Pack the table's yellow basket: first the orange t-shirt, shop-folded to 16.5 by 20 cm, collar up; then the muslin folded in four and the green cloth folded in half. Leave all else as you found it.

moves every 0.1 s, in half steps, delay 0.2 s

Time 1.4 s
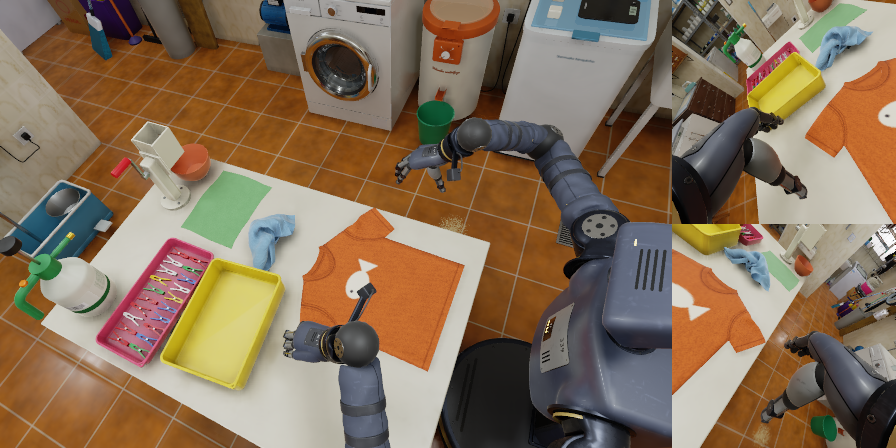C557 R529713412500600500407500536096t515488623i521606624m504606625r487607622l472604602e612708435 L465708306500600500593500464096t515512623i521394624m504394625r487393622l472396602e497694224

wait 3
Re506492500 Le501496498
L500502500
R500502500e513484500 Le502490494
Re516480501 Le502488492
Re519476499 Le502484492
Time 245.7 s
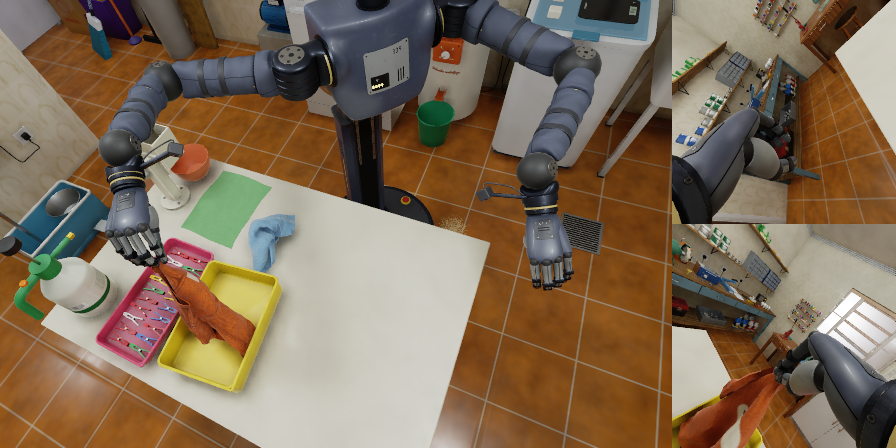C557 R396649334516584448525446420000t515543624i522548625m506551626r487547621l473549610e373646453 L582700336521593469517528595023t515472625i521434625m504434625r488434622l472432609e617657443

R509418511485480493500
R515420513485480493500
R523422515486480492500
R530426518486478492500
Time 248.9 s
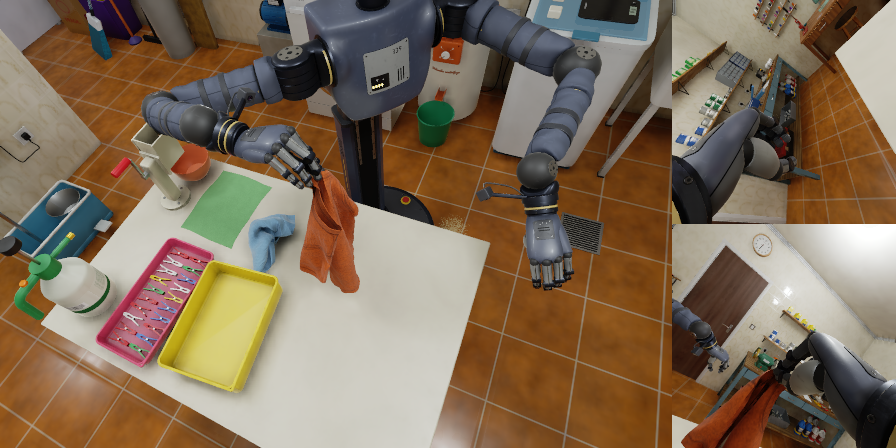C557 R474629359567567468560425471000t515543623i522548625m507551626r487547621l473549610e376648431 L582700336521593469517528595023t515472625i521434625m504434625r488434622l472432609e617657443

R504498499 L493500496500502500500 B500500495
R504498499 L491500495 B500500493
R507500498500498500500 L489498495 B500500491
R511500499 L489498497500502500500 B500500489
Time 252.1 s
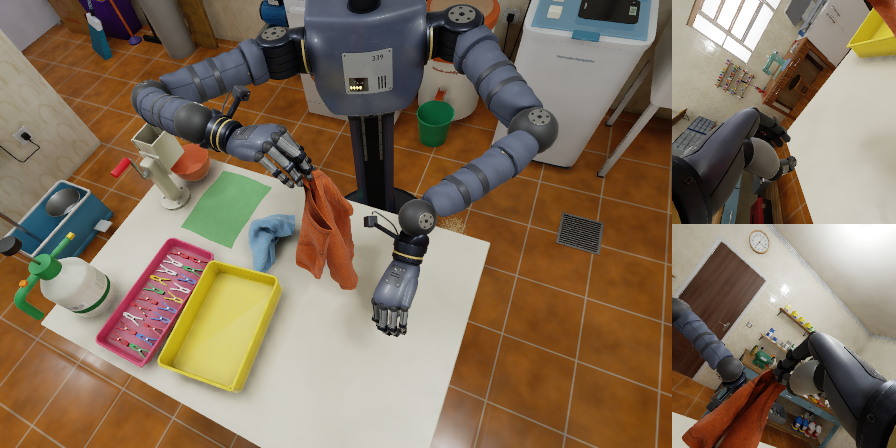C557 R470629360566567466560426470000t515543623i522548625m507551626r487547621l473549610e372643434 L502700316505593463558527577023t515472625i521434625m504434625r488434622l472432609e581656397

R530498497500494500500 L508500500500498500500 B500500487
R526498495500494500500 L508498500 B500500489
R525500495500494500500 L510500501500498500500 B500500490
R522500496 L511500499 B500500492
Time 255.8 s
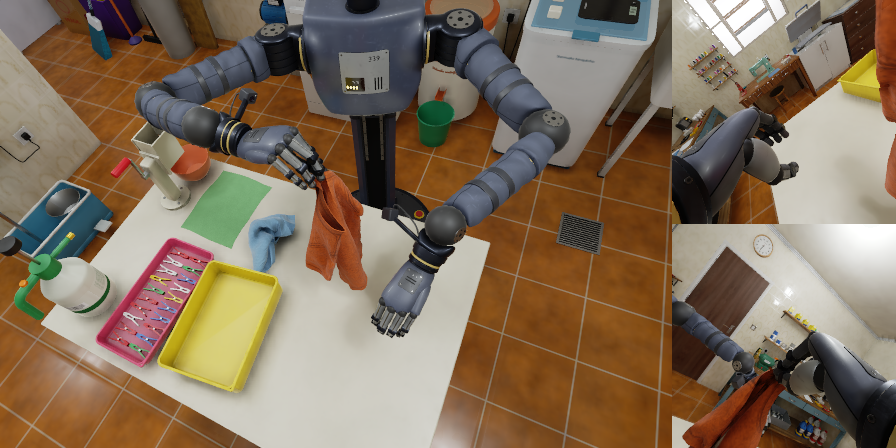C557 R475629359567567468561426472000t515543623i522548625m507551626r487547621l473549610e375643432 L502694318472595489552525582041t515481625i521425625m504425626r487425622l472423609e587657397

L509482505521502527500
L508482507521502527500
L508484509522502525500
L506482508522502525500
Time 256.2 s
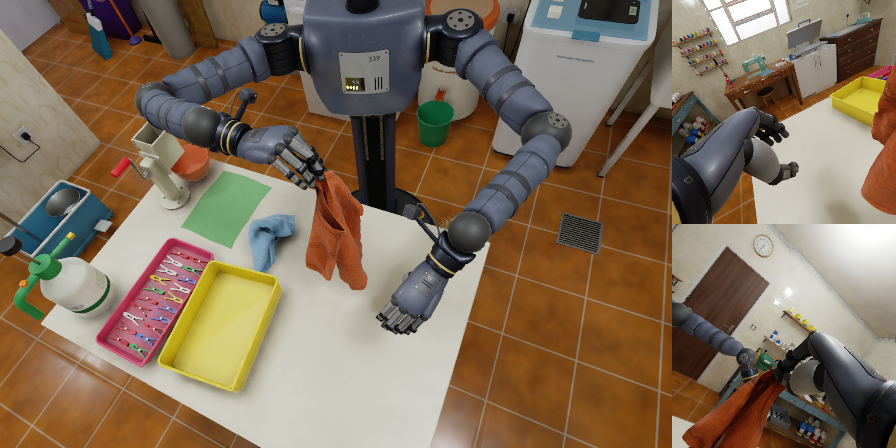C557 R475629359567567468561426472000t515543623i522548625m507551626r487547621l473549610e375643432 L503690319454589504549521584041t515481625i521425625m504425626r487425622l472423609e589661398

L503482509522502525500e501512502
L501482511522502525500e501510502
L501482511522500525500
L499482510522500525500
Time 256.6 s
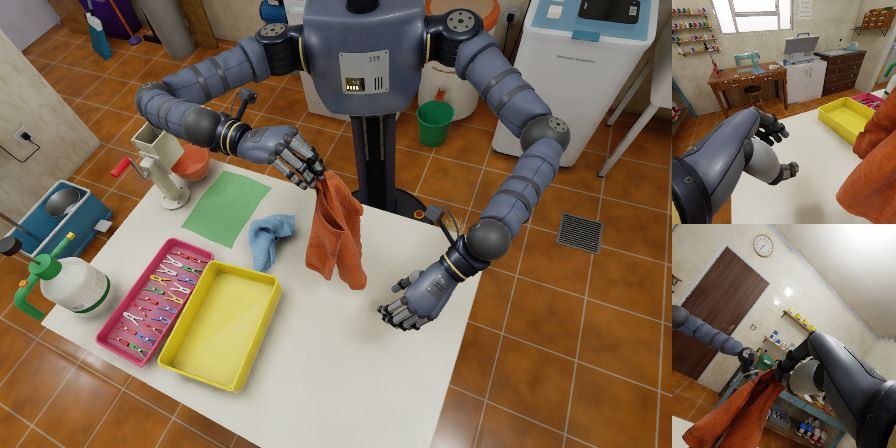C557 R475629359567567468561426472000t515543623i522548625m507551626r487547621l473549610e375643432 L504685322439577519547516587041t515481625i521425625m504425626r487425622l472423609e590664399

L498484512522502525500
L494482513521502527500
L492484514522502525500
L491482516522502525500
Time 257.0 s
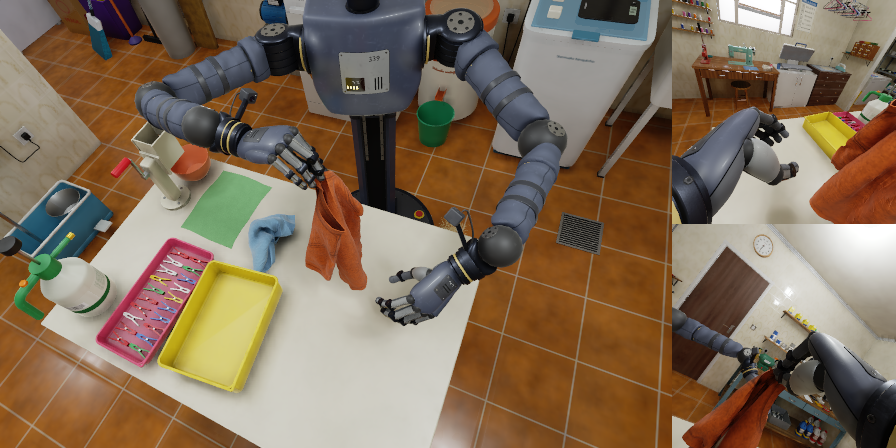C557 R475629359567567468561426472000t515543623i522548625m507551626r487547621l473549610e375643432 L503681325425559530545511589041t515481625i521425625m504425626r487425622l472423609e589668399

L490482518522502525500
L488482517522502525500
L487480517522502525500
L487482517520502525500
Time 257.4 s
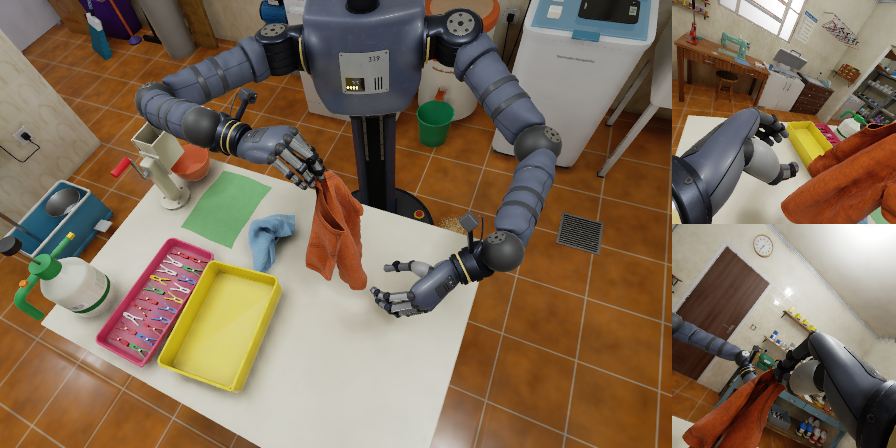C557 R475629359567567468561426472000t515543623i522548625m507551626r487547621l473549610e375643432 L500676329417539539545505589041t515481625i521425625m504425626r487425622l472423609e589673400

L487486515516500522500
L490490512512500514500
L493492508507500511500
L496494505505500506500
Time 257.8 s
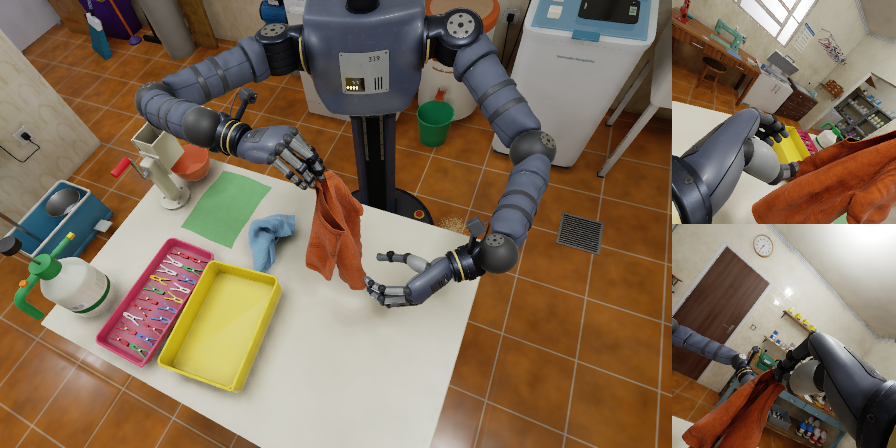C557 R475629359567567468561426472000t515543623i522548625m507551626r487547621l473549610e375643432 L497672332412521544545501590041t515481625i521425625m504425626r487425622l472423609e588677402

hold
hold
hold
L496500499500504500500t500496500i500501500m500501500r500504500l500504500
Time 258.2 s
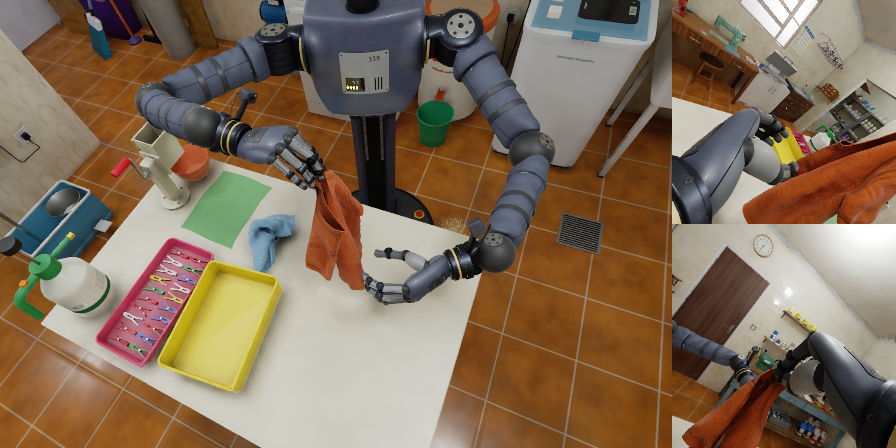C557 R475629359567567468561426472000t515543623i522548625m507551626r487547621l473549610e375643431 L497671332412517544545500590041t515481625i521425625m504425626r487425622l472423609e588678402

L492500500500510500500t501488498i500505499m500503499
L484498499500516500500t500496500i500501500m500501500
L480500498500520500500t501490498i500506499m500504499
L473500498500524500500t499504501i500501501m500502501
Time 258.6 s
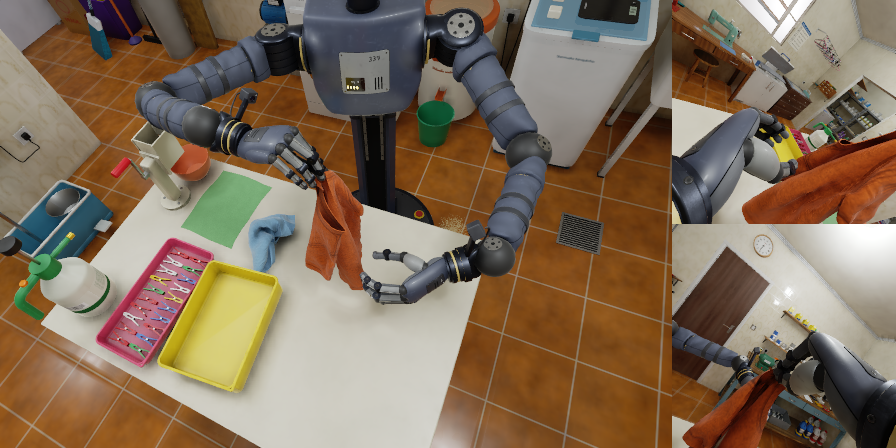C557 R475629359567567468561426472000t515543623i522548625m507551626r487547621l473549610e375643431 L495671332415517550550500586031t516473624i521428625m504427625r488428622l472426609e584677400

L471498500498526499500m500502500
L468498503498528499500t499506501
L465498506500526500500
L464498510500520500500
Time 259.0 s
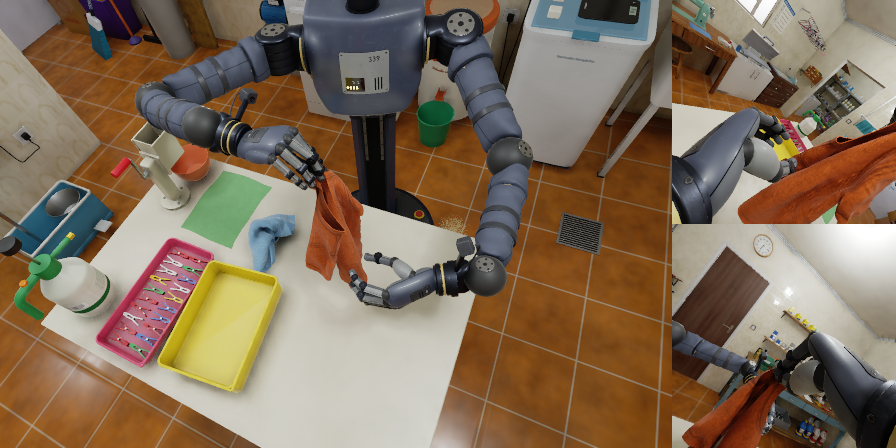C557 R475629359567567468561426472000t515543623i522548625m507551626r487547621l473549610e375643432 L490671333426518565566500575032t515477625i521429626m504429625r488429622l472427609e569672394

L465500512500514500500
L468500515500508500500
L471502520e504508501
L474506523
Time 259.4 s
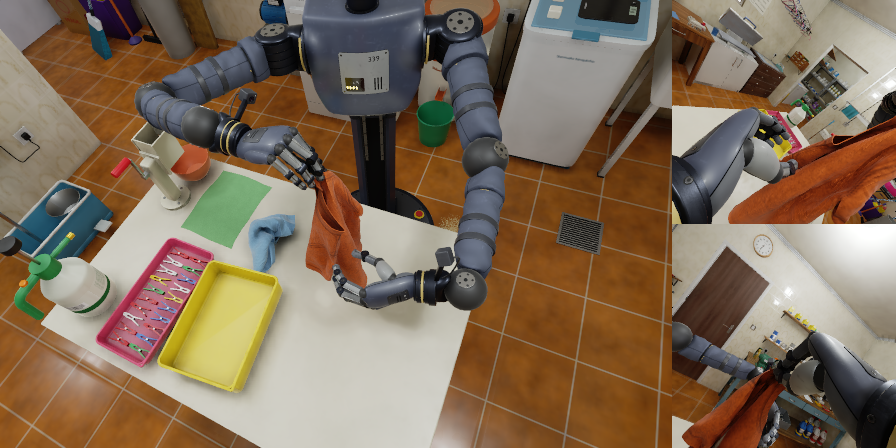C557 R475629359567567468561426472000t515543623i522548625m507551626r487547621l473549610e375643432 L482671336434517573574500567033t515477624i521429626m504429625r488429622l472427609e558668391

L478508525
L480506525
L485506523
L490504518
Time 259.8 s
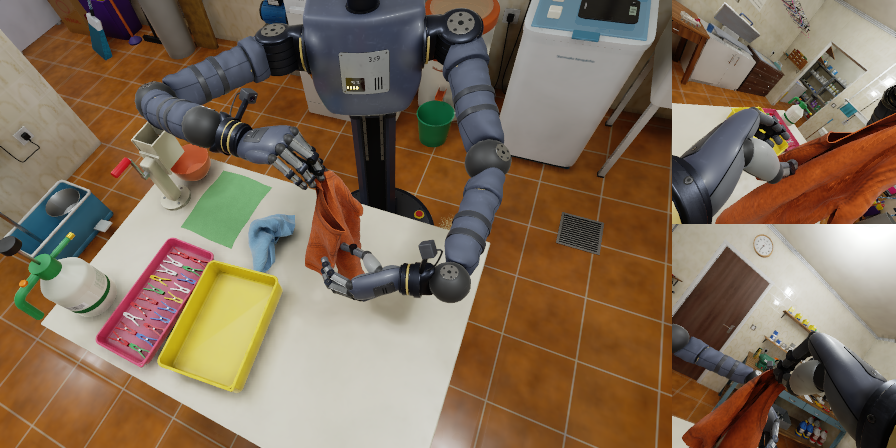C557 R475629359567567468561426472000t515543623i522548625m507551626r487547621l473549610e375643431 L477673341434517573574500567033t515477624i521429626m504429625r488429622l472427609e562672393

L494502513
L498502508
hold
hold
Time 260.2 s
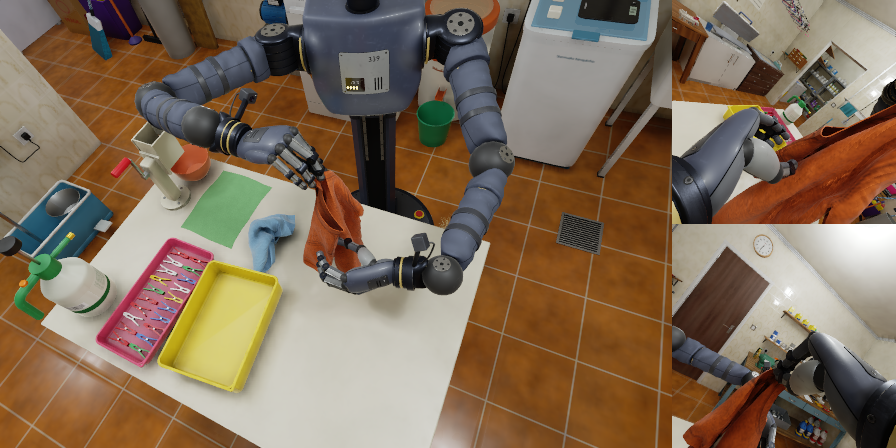C557 R475629359567567468561426472000t515543623i522548625m507551626r487547621l473549610e375643431 L475673344434517573574500567033t515477624i521429626m504429625r488429622l472427609e564675394

hold
hold
hold
hold
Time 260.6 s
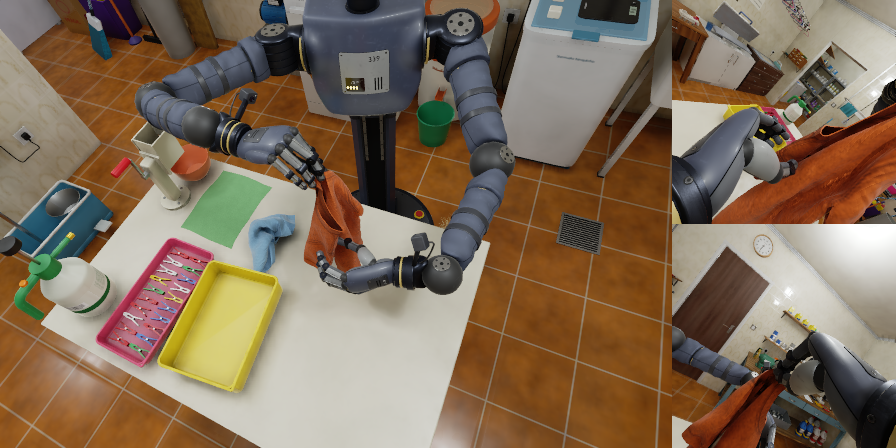C557 R475629359567567468561426472000t515543623i522548625m507551626r487547621l473549610e375643431 L475673344434517573574500567033t515477624i521429626m504429625r488429622l472427609e564675394

hold
hold
hold
hold
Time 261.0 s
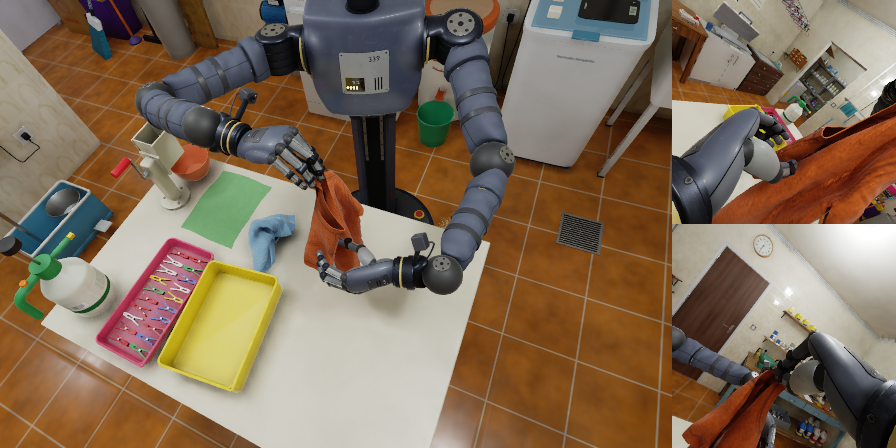C557 R475629359567567468561426472000t515543623i522548625m507551626r487547621l473549610e375643431 L475673344434517573574500567033t515477624i521429626m504429625r488429622l472427609e564675394

hold
hold
hold
hold
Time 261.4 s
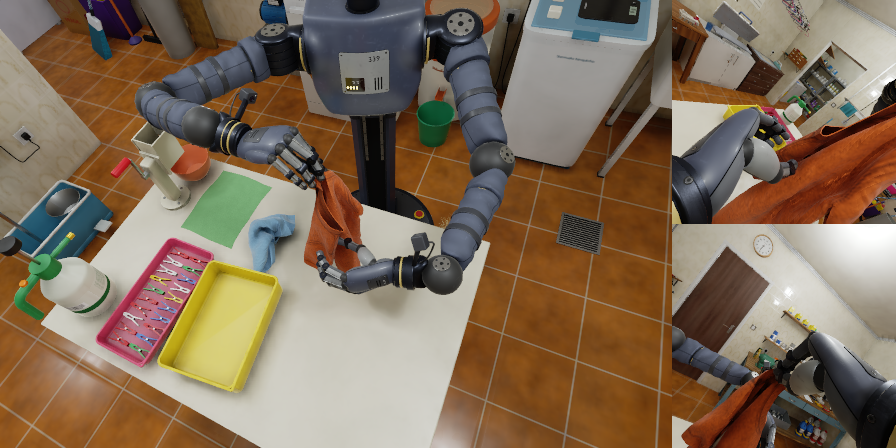C557 R475629359567567468561426472000t515543623i522548625m507551626r487547621l473549610e375643432 L475673344434517573574500567033t515477624i521429626m504429625r488429622l472427609e564675394

hold
hold
hold
hold
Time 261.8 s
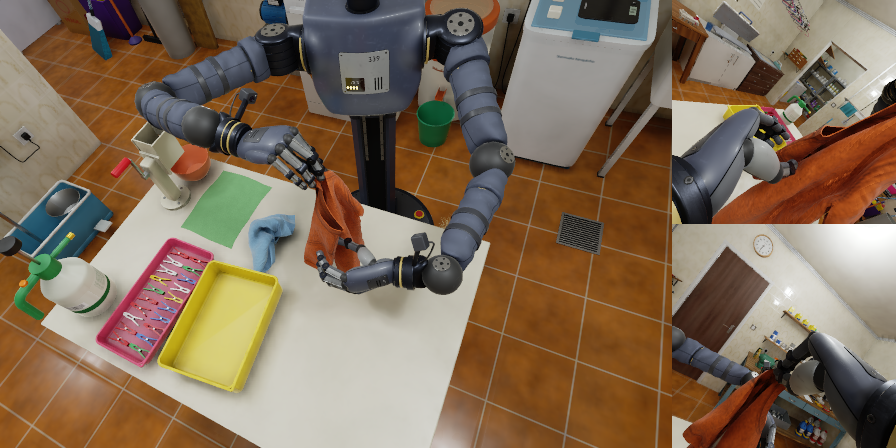C557 R475629359567567468561426472000t515543623i522548625m507551626r487547621l473549610e375643432 L475673344434517573574500567033t515477624i521429626m504429625r488429622l472427609e564675394

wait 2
Lt500495500i500506500m500504500r500504500l500505500
Lt500494500i500507500m500505500r500505500
Li500507499m500505500r500505500l500505500
Lt500495500i500507499m500505500r500505500l500505500
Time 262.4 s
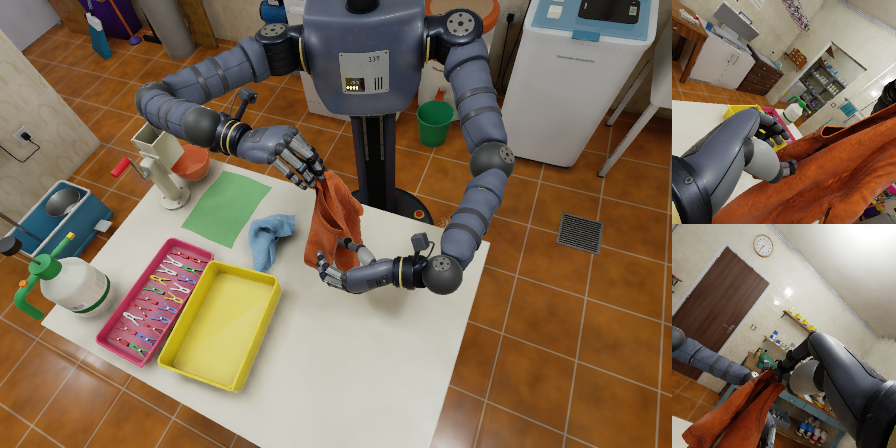C557 R475629359567567468561426472000t515543623i522548625m507551626r487547621l473549610e375643431 L475673344434517573574500567029t515475625i521432626m504431625r488431622l472429609e564675394

Lt500495500i500506500m500505500r500505500l500505500
Lm500505500r500505500l500505500
Lt500495500i500505500m500505500r500505500l500505500
Lt500495500i500506500m500505500r500505500l500505500
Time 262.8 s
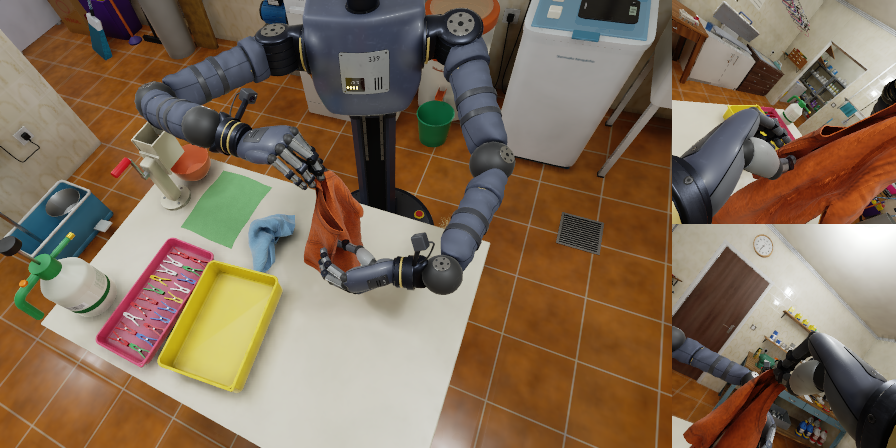C557 R475629359567567468561426472000t515543623i522548625m507551626r487547621l473549610e375643431 L475673344434517573574500567015t515469625i521440626m504437625r488437622l472435609e564675394

Lt500495500i500506500m500505500r500505500l500505500
Lt500495500i500506500m500505500r500505500l501505500
Lt500495500i500506499m500505500r500505500l501505500
Lt500495500i500507498m500505500r500505500l500505500
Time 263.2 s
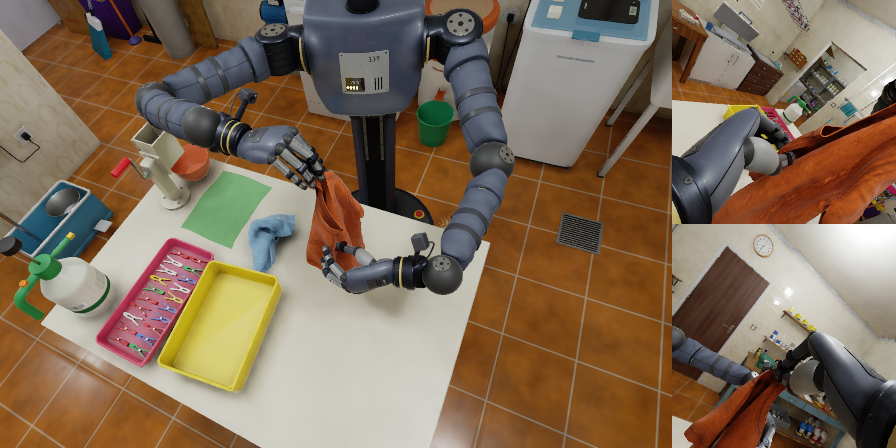C557 R475629359567567468561426472000t515543623i522548625m507551626r487547621l473549610e375643431 L475673344434517573574500567004t515463625i521446626m504443625r488443622l472441609e564675394

Lt500493499m500505499r500505500l500505500
Lt500495499m500506499r500505500l500505500
Li500503499m500502499r500505500l500504500
Lt502482494i499510497m500504498
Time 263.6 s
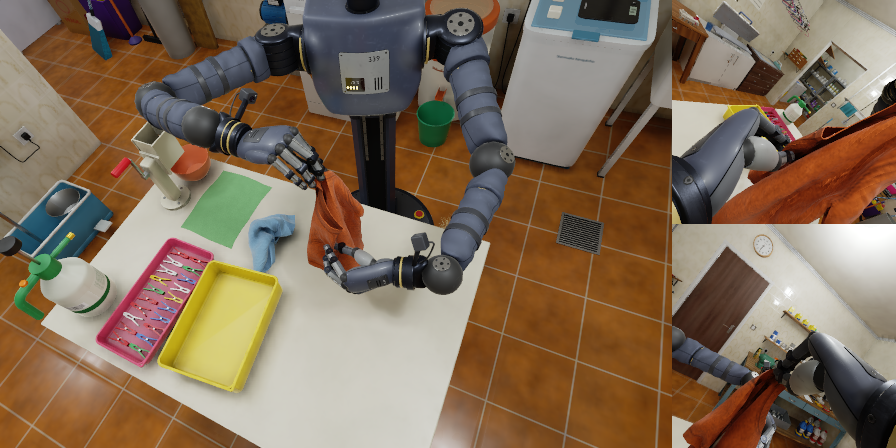C557 R475629359567567468561426472000t515543623i522548625m507551626r487547621l473549610e375643431 L475673344434517573574500567000t515463626i521448626m504448626r487449622l472448609e564675394

Lt503469487i498516493m501507496
Lt505461480i497522490m501510495
hold
Lt505461480
hold
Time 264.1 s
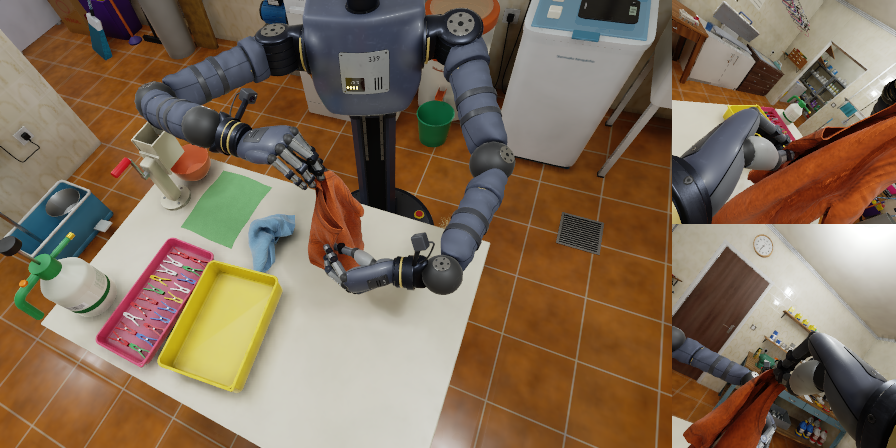C557 R475629359567567468561426472000t515543623i522548625m507551626r487547621l473549610e375643431 L475673344434517573574500567000t515462626i522448626m504450625r487453622l472451609e564675394

Lm501510495
hold
hold
hold
Lt505460479
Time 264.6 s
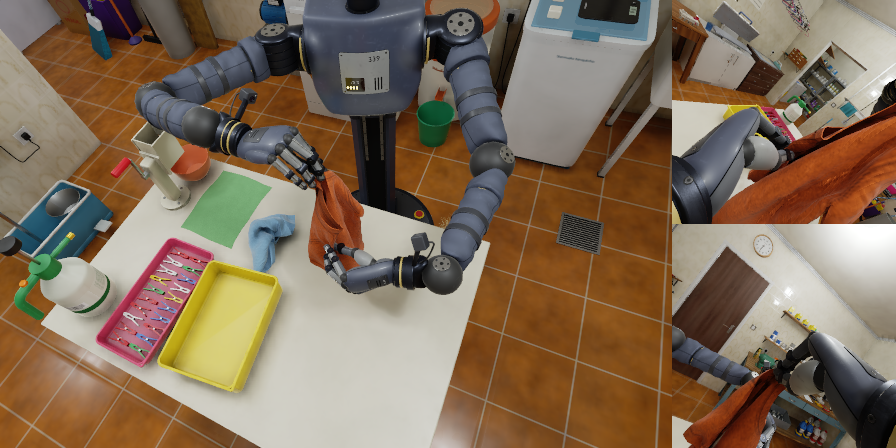C557 R475629359567567468561426472000t515543623i522548625m507551626r487547621l473549610e375643431 L475673344434517573574500567000t515462626i521449626m506450626r487453622l472451609e564675394

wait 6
L502496501496498499500
R498500501 L506492500493496496500
L511488499488492492500
R497500503 L515486500484490491500
R497500503 L519482499483488488500
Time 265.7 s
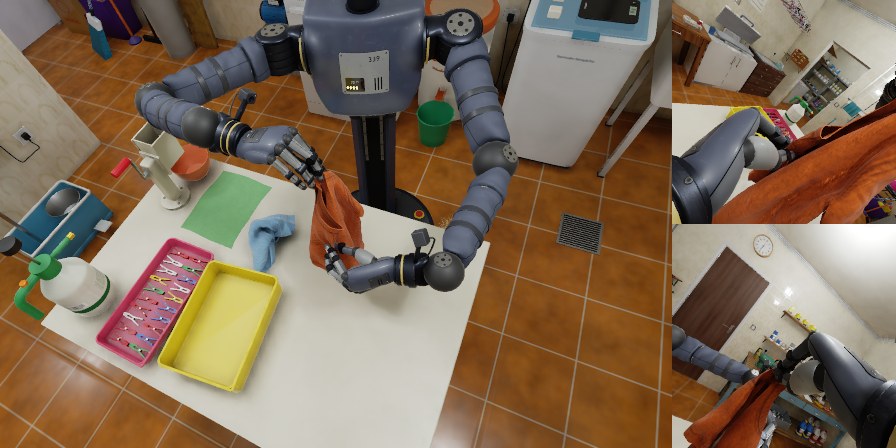C557 R475629359567567468561426472000t515543623i522548625m507551626r487547621l473549610e375643432 L476672344432523570572501569000t515462626i521449626m506450626r487453622l472451609e567674394

R495500503 L521480500479486485500
R493500502 L519478499479486485500
R493500502 L518476501479486487500e546468506
R493500502 L518476501477486487500
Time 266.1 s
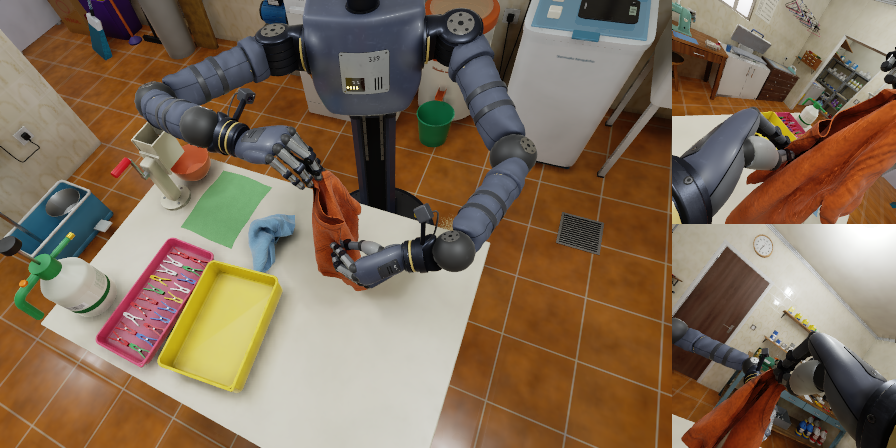C557 R473629359567567468561426472000t515543623i522548625m507551626r487547621l473549610e374643433 L480669343429539559565505576000t515462626i521449626m506450626r487453622l472451609e577670395

R493502504 L520476502477486487500
R493502504 L518476501479486485500
R491500503 L518474503479486485500
R489500503500502500500 L518472503477486487500
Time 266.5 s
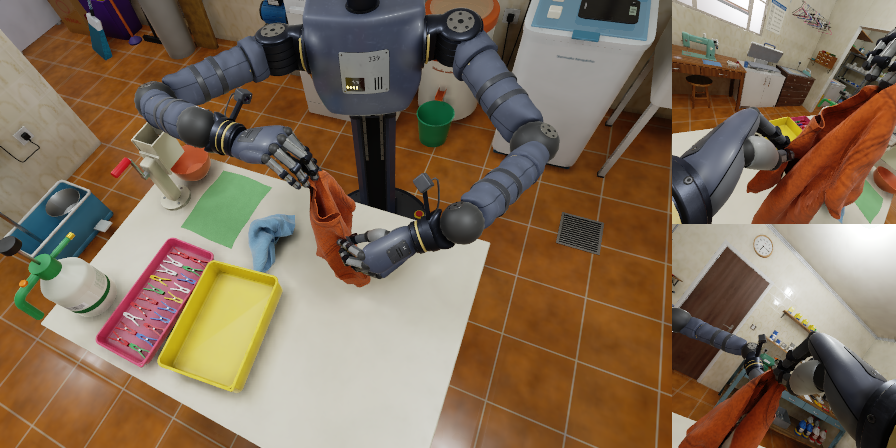C557 R472629360567567468561426472000t515543623i522548625m507551626r487547621l473549610e374644434 L484664343428555543558512581000t515462626i521449626m506450626r487453622l472451609e586663397

R488502505500504500500 L520474504477486487500
R490500505502506501500 L522472504479486485500
R488500505501508502500 L522470504479486485500
R486500504499510502500 L519470506477486487500
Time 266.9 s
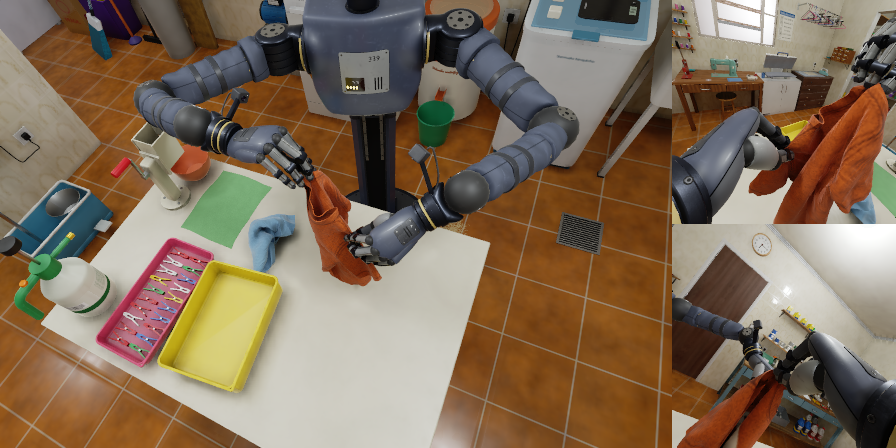C557 R469630361566567467560426470000t515543623i522548625m507551626r487547621l473549610e372644436 L489659342431568525551520584000t515462626i521449626m506450626r487453622l472451609e594655399

R486500504499510502500 L519470506477486487500
R486502504502510501500 L517470507479486485500
R488500507502512501500 L515470507479486485500m499510494
R488502505501512502500 L512470508477486485500
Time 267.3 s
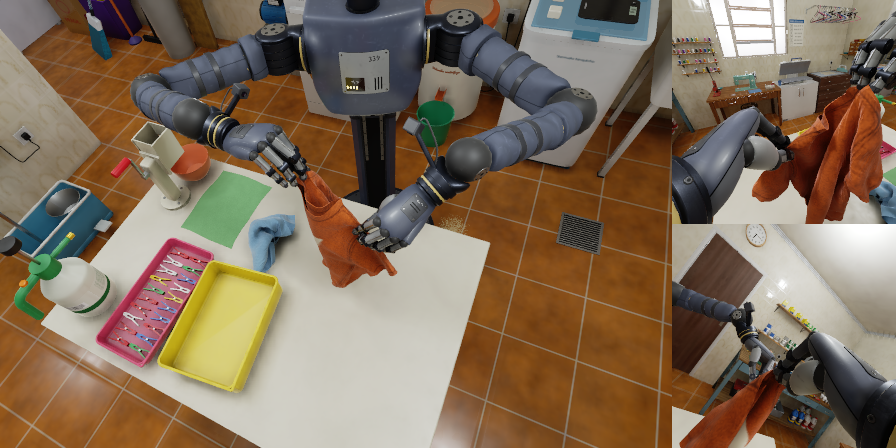C557 R466630361563568462558427465000t515543623i522548625m507551626r487547621l473549610e370642440 L493653343437577506544529585000t515462626i521448626m506450626r487453622l472451609e599647402

R486500504501512502500 L510470509477486485500e513460512
R486500504501512502500 L505470510479486487500
R488500505501512502500 L503472509479486487500
R488502505501512502500 L502472509479486485500
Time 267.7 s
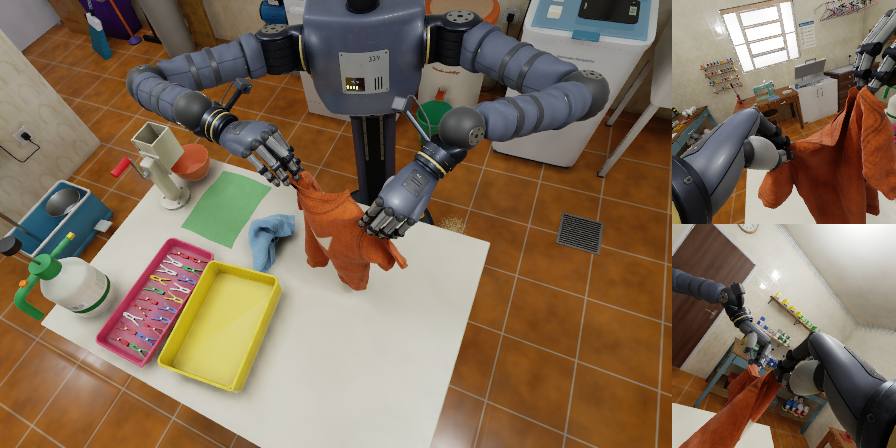C557 R463630362558569458556428459000t515543623i522548625m507551626r487547621l473549610e368638445 L495647344446583487539539583000t515461626i521448626m504450625r487453622l472451609e601639404

R489502503501514502500e493478523 L500470508477486485500
R489502503501514502500e495472524 L499470510477486485500
R490500505500514500500 L499470510479486485500
R488500505502516501500 L499468510479486487500
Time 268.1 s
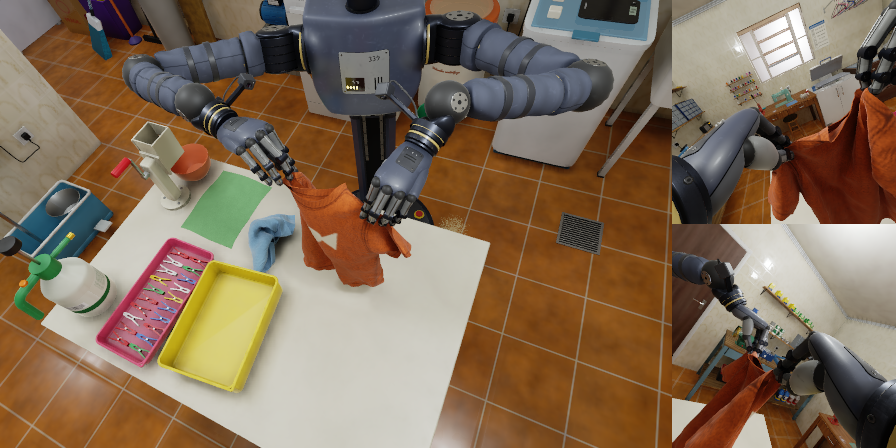C557 R461631363553571453553429453000t515543623i522548625m507551626r487547621l473549610e367634449 L496641345457584468535549580000t515461625i521448626m504450625r487453622l472451609e600634404

R488500505501516502500 L498470508477486487500
R491500503501516502500 L498472508479488487500
R491500502502514501500 L498478506483490488500
R493500502502510501500 L501482504488492492500
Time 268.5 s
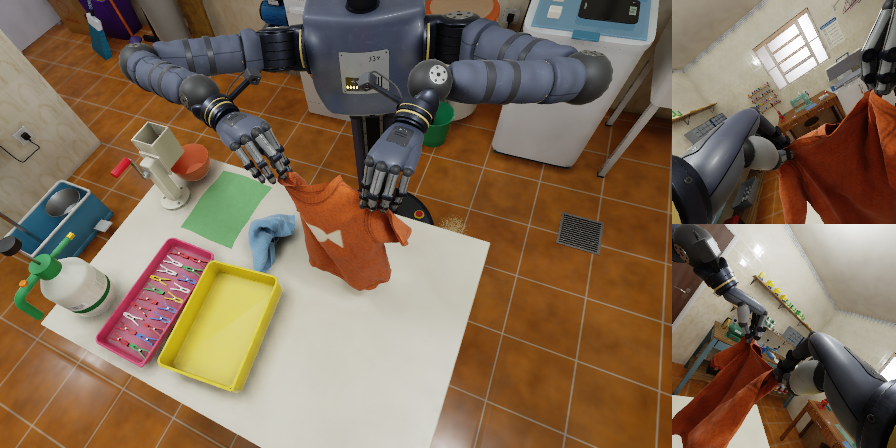C557 R458631363546572448548430447000t515543623i522548625m507551626r487547621l473549610e366630453 L496634346469581450532558575000t515461625i521448626m504450625r487453622l472451609e597629404

R496500501500508500500 L499488504492494493500
L499494502
L500498500
hold
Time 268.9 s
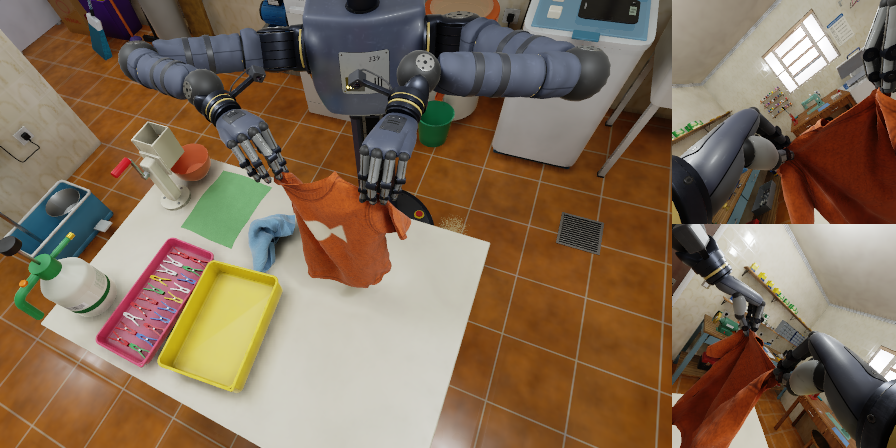C557 R457631363543572445544430444000t515543623i522548625m507551626r487547621l473549610e366630454 L496631347475579444532561572000t515461625i521448626m504450625r487453622l472451609e595627403

hold
hold
hold
hold
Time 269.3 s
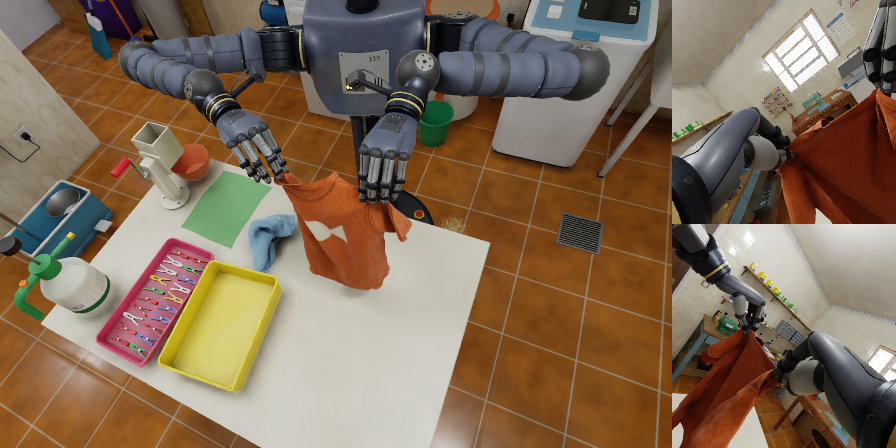C557 R457631363543572445544430444000t515543623i522548625m507551626r487547621l473549610e366630454 L496631346475579444532561572000t515461625i521448626m504450625r487453622l472451609e595627403

hold
hold
hold
hold
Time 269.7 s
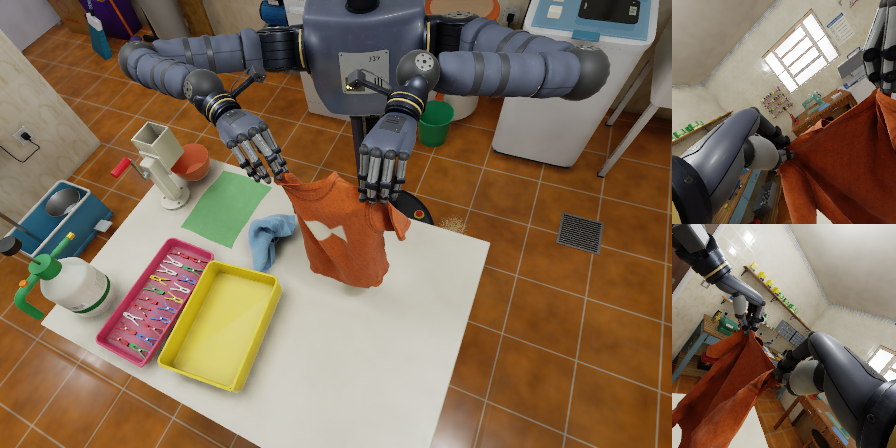C557 R457631363543572445544430444000t515543623i522548625m507551626r487547621l473549610e366630454 L496631346475579444532561572000t515461625i521448626m504450625r487453622l472451609e595627403

hold
hold
hold
hold
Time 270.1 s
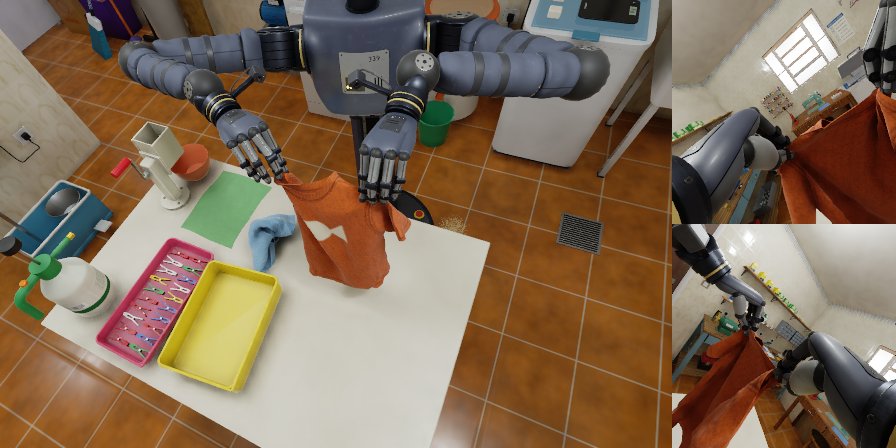C557 R457631363543572445544430444000t515543623i522548625m507551626r487547621l473549610e366630454 L496631346475579444532561572000t515461625i521448626m504450625r487453622l472451609e595627403

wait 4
Rt504529485i497483492m498489494r500501501l499501500
Rt502515493i499495497m498498497r499508501l499505500
Rt501492500i500513501m498513499r499520502l498519501
Rt502479501i501522501m500518499r500520500l499521500
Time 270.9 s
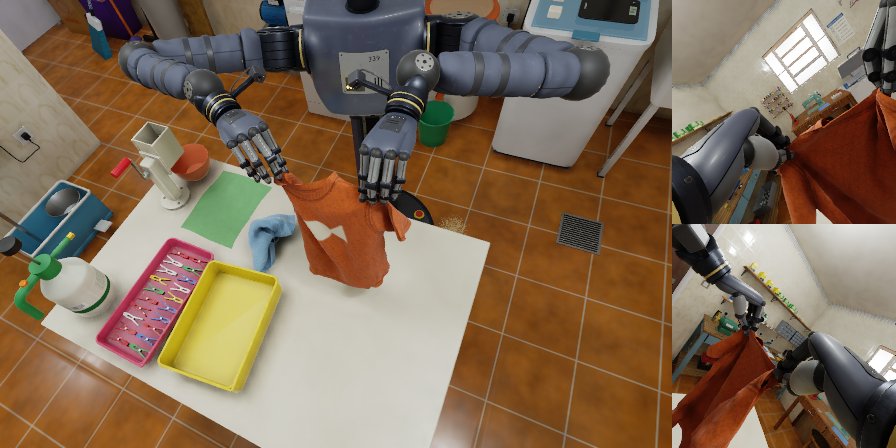C557 R457631363543572445544430444000t513544623i522548625m504552626r487549622l472550610e366630454 L496631346475579444532561572000t515461625i521448626m504450625r487453622l472451609e595627403

Rt501475502i501520500m500516499l501518499
Rt500483501i499514500m500511500r501508499
Rt500494500r501505499l501505499
Rt500499500
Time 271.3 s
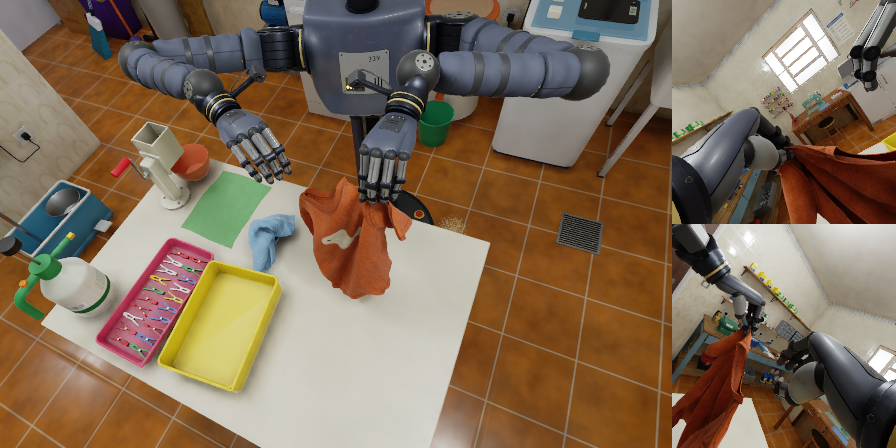C557 R457631363543572445544430444032t515522624i522570625m504570625r487569622l472572609e366630454 L496631346475579444532561572000t515461625i521448626m504450625r487453622l472451609e595627403

Rr500502500
hold
hold
hold
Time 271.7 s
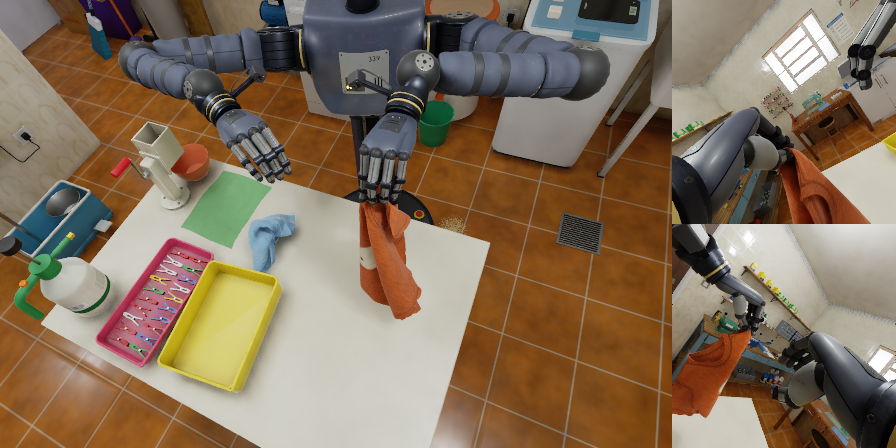C557 R457631363543572445544430444036t515521624i521572626m504572625r488572622l472574609e366630454 L496631346475579444532561572000t515461625i521448626m504450625r487453622l472451609e595627403

hold
hold
hold
hold
